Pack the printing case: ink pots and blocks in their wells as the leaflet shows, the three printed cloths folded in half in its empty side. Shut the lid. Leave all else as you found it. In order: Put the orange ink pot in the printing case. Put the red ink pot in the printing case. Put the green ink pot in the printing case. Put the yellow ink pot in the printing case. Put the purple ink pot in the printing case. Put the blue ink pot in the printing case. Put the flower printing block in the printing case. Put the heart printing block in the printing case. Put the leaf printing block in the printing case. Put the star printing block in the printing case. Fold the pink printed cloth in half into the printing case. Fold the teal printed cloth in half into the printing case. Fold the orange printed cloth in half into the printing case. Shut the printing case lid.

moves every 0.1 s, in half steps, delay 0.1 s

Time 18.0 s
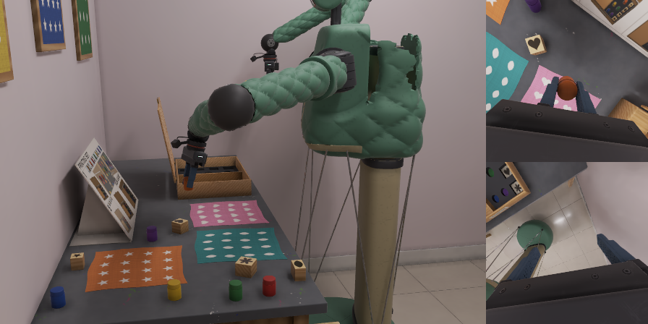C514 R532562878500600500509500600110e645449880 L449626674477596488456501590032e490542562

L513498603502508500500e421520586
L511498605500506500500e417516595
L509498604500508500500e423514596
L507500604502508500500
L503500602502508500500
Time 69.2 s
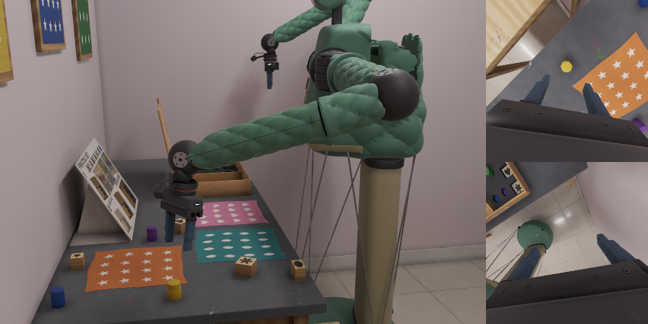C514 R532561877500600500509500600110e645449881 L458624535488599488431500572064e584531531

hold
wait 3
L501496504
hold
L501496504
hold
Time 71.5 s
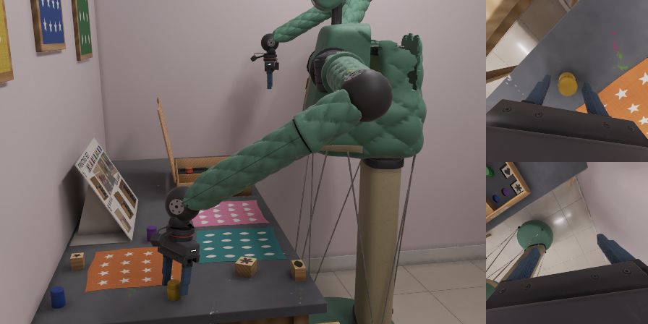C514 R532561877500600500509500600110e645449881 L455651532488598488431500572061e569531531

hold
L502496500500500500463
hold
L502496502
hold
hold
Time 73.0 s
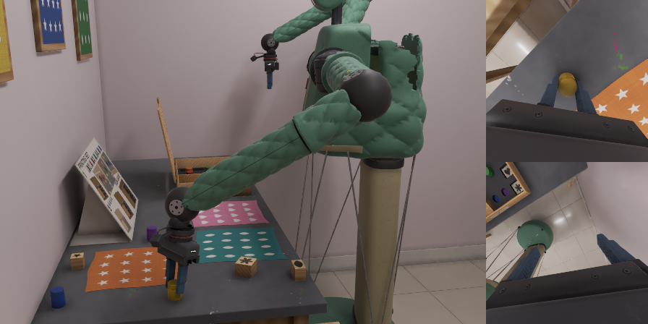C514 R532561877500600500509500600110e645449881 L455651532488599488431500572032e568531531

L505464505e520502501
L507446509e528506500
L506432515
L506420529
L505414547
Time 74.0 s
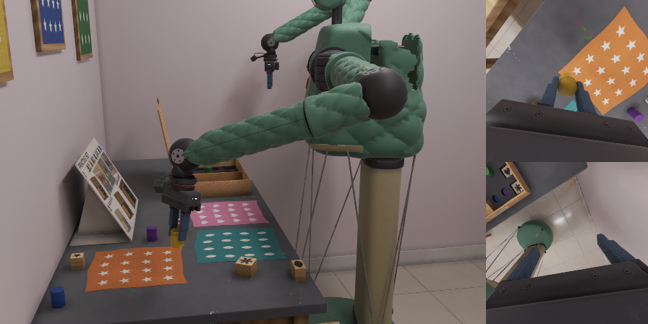C514 R532561878500600500509500600110e645449881 L454625556487598488433500575032e577530530

L493492606502506500500
L495492606502506500500
L493492606500506500500
L490492608500506500500
L490492608500506500500
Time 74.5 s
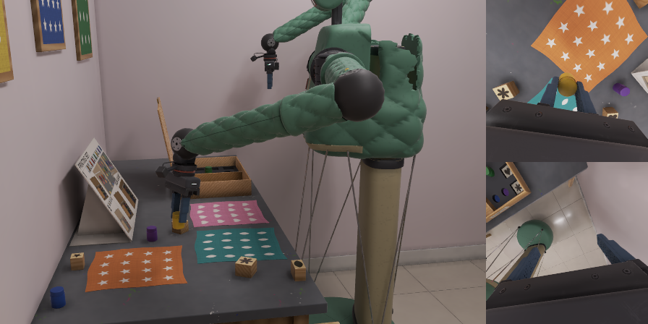C514 R533561877500600500509500600110e645449881 L452624586486598489438500579032e564531531

L493492604500506500500
L493494604500508500500
L495494604500508500500e415498516
L497494605502506500500
L497492605502506500500
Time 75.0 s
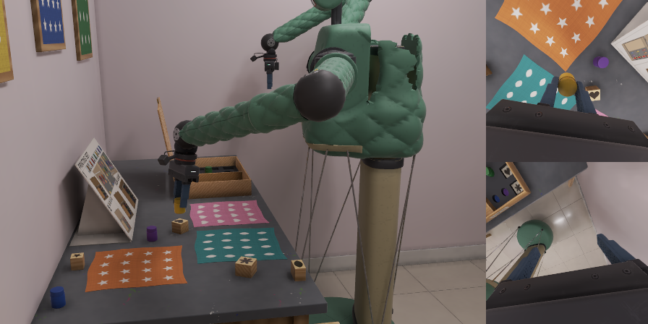C514 R532561878500600500509500600110e645449881 L449623614485598489443500582032e544531534

L499494607500506500500
L501494607500506500500e401504538
L501496603500506500500e403498541
L503496606500508500500
L505496604502508500500
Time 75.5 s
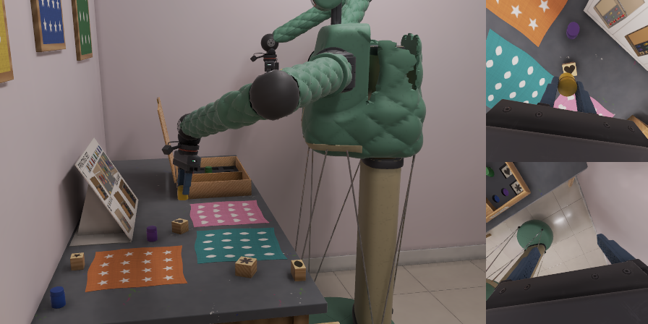C514 R532561878500600500509500600110e645449881 L448622644485598490448501586032e519532543

L505498604502510500500
L507498606500510500500e402504561
L507496604500510500500e403502569
L509496606500510500500e407506571
L511498607502510500500e410508580
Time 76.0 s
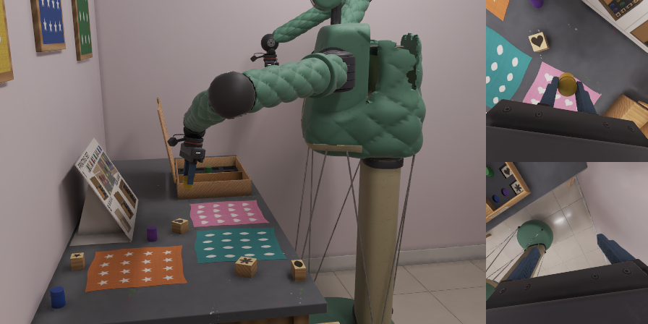C514 R532561878500600500509500600110e645449881 L450622673484598492456501590032e493533559

L511498603502510500500
L514498601500512500500
L515500603500512500500
L515502603502510500500
L516500601502510500500e434512595
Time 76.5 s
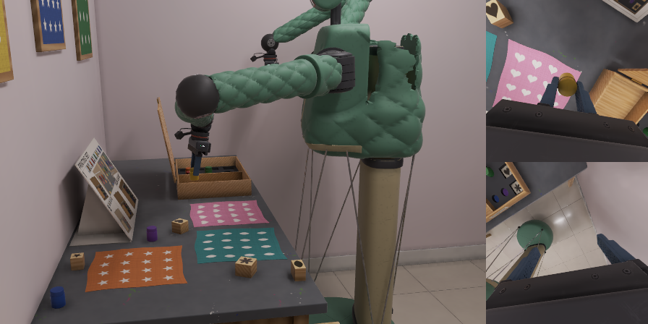C514 R532562878500600500509500600110e646449880 L453623702484598493466501594032e470536582

L514498601500510500500e435506600
Re489500508 L515500603500510500500e440512605
L516500601502510500500e449514602
L516498601502510500500
L516502601500510500500
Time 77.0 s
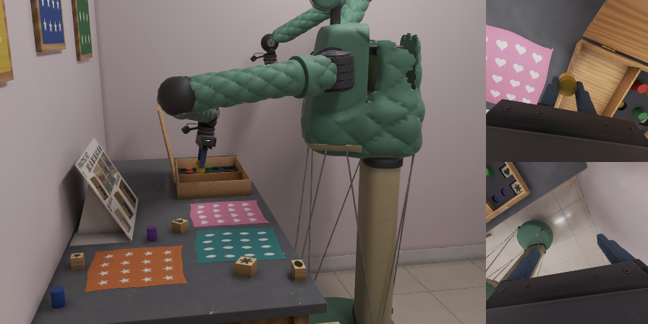C514 R532562878500600500509500600110e646449880 L456624731483598495474500597032e453539609

L515500603500510500500
L514502599502512500500
L511504603502512502500
L510506600
L509510602
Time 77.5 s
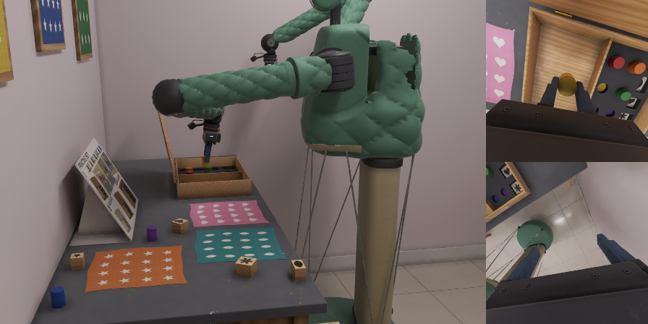C514 R532562878500600500509500600110e646449880 L459625760483598497484501599032e444543638

L505514602
L504516600
L504522583
L504528569
L502534543
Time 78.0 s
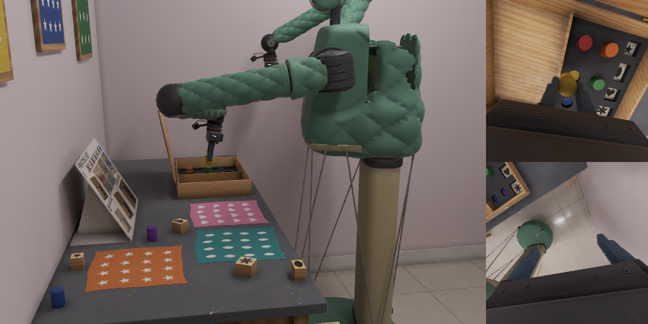C514 R532562878500600500509500600110e646449880 L460631787483598496484501599032e442549666

L501540520
L501536506
L502524500
L502512498
L502502498
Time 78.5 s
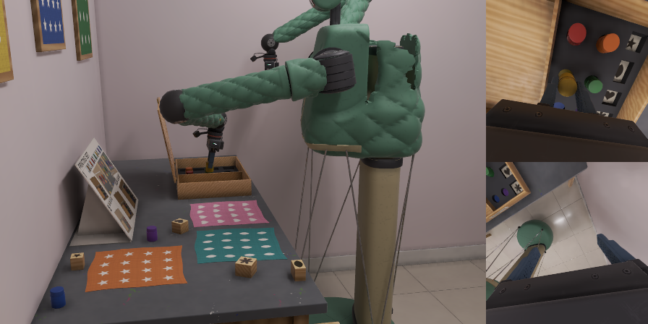C514 R532562878500600500509500600110e646449880 L460640791482598497484500599032e444555673

hold
hold
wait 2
L501496496
L501496494
hold
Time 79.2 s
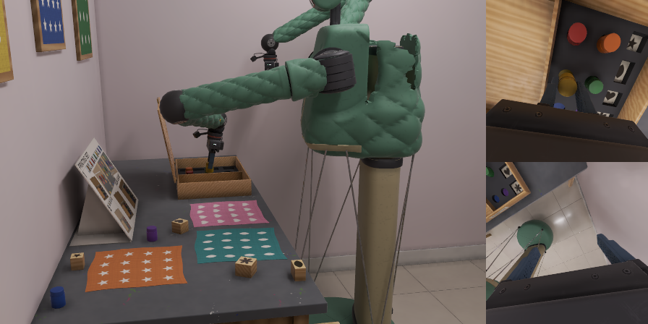C514 R532562878500600500509500600110e646449880 L460641791482598497484500599032e444556673

hold
hold
L503502496
L503506496
L500508498
L500506498
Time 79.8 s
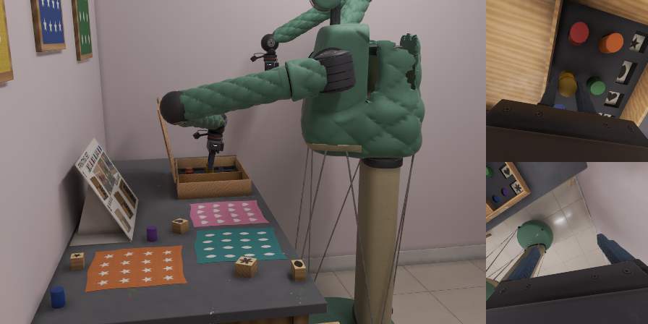C514 R532562878500600500509500600110e646449880 L460642791482598497484500599032e444556673

L502508498
L502508498
L503508496
L503508496
L502508498
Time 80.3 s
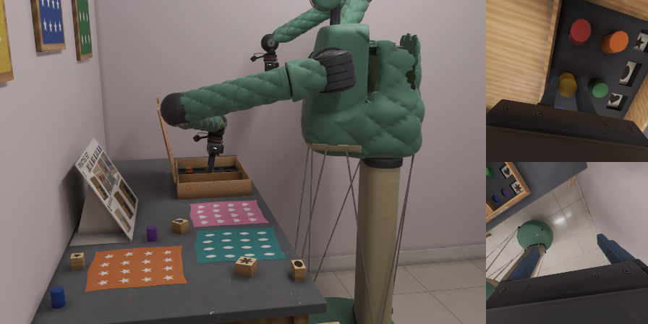C514 R532562878500600500509500600110e646449880 L460645791482598497484500599032e444558673

L500508498
L500508498
L502508498
L502508498
L502508498
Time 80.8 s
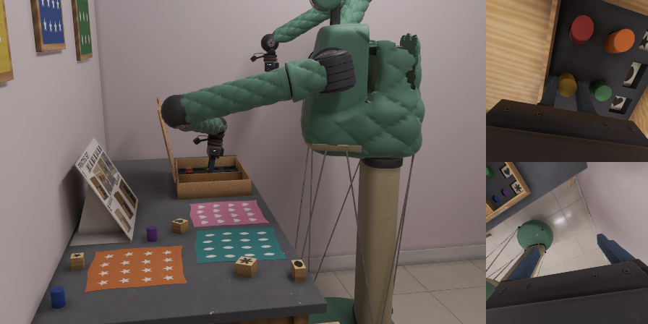C514 R532562878500600500509500600110e646449880 L460648791482598497484500599032e444559673

L502506498
L502502498
hold
L502498498
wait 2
L500496498500500500512
hold
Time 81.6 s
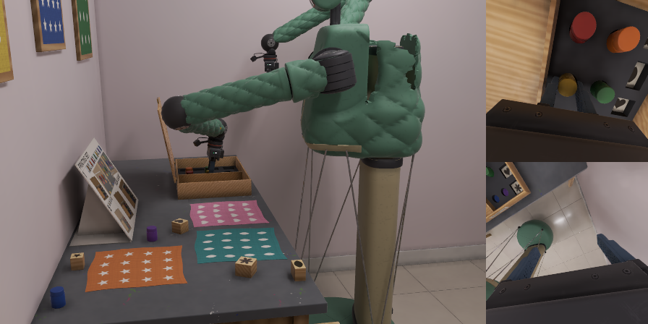C514 R532562878500600500509500600110e646449880 L460650791482598497484500599032e445561674

hold
L502498498
L502496498
L502486498
L502472498
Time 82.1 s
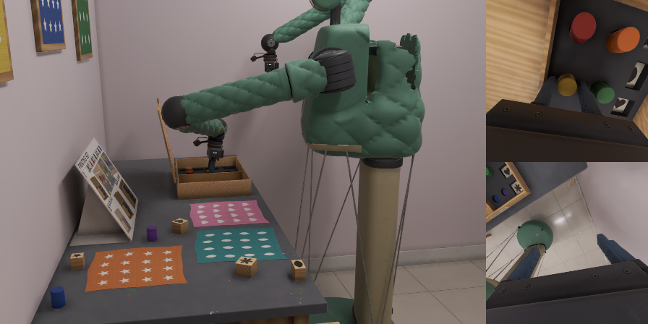C514 R532562878500600500509500600110e646449880 L460649791482598497484500599044e445561674

L504454499
L508440499
L516434498
L522436501
L516458500
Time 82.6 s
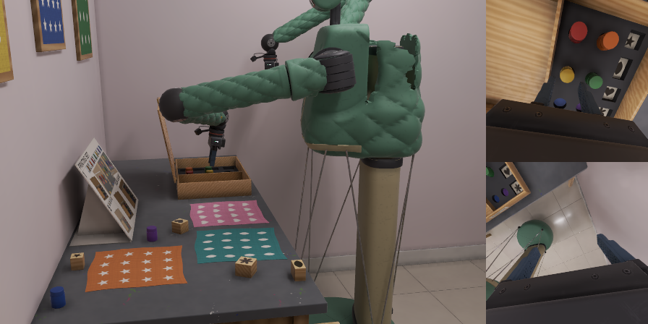C514 R533562878500600500509500600110e646449880 L463636791482598497484500599044e443554673

hold
L502496498
hold
hold
L500492486
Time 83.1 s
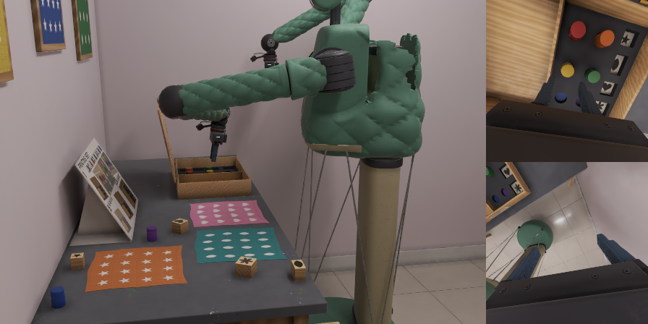C514 R532562878500600500509500600110e646449880 L464632791482598497484500599044e443551673

L500488472
L501482454
L501478437
L498472417
L496470402
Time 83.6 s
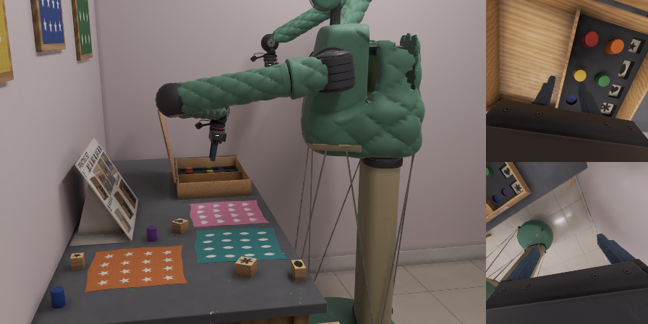C514 R532562878500600500509500600110e646449880 L464628780482598497484500599044e442549664

L495470398
L493472396
L491476398500498498500
L487480393500494498504
L483484392500492500500
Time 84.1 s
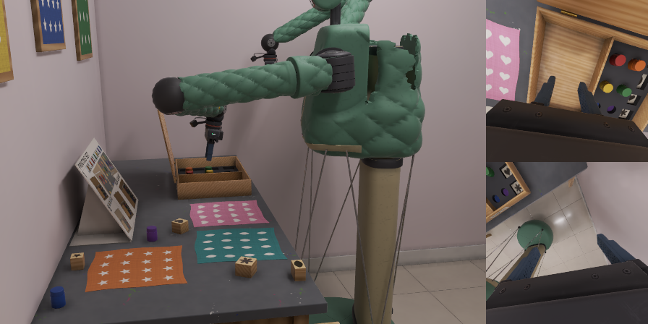C514 R533562878500600500509500600110e646449880 L461621752483598498483500599044e445542635

L481488394498492500500
L479490394498492500500e536478402
L479492396500492500503
L477494394500490500500
L477496394500490500500
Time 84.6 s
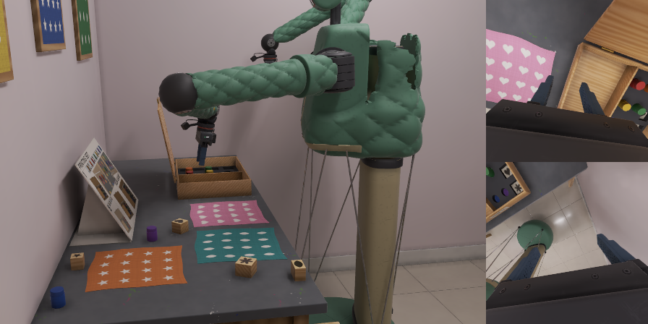C514 R532562878500600500509500600110e646449880 L455619722483598496475500597051e455537605

L477494396500492500500
L477494394498492500505e562486410
L477494394498490500500e562482418
L476496398500490500500e566486423
L475496395500492500500
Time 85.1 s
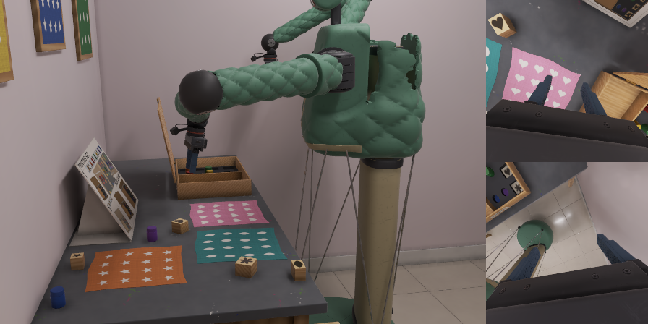C514 R533562878500600500509500600110e646449880 L448618694484599494467500594056e473533578

L474498397500492500504
L473502393500490500500
L475502395500492500500e569492445
L473504395
L470506399500498500503
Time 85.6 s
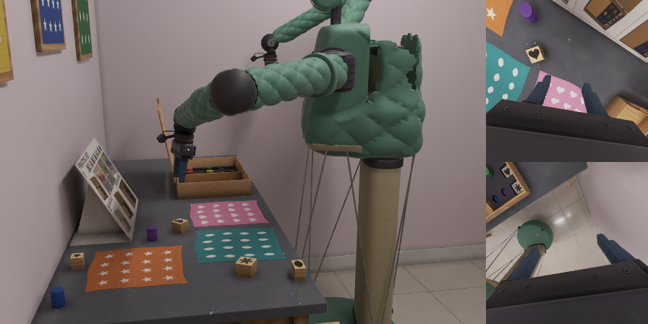C514 R533561878500600500509500600110e646449880 L441619665485599494460500592060e494531558

L471510397
L470512399
L471514407e546498474
L477512422e535496481
L479510432
